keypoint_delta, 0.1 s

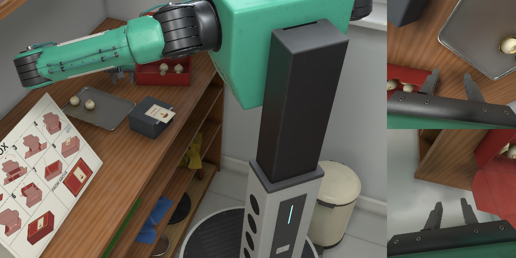R 82 1023 1617, -36 65 67, -89 -4 -45, 38. L -267 1088 1403, 0 96 27, -100 0 -1, 52. Base. Camera 1999, 0 69 72, 100 1 0

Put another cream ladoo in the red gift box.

R500500500 L455504471500500499500500501 B500500500
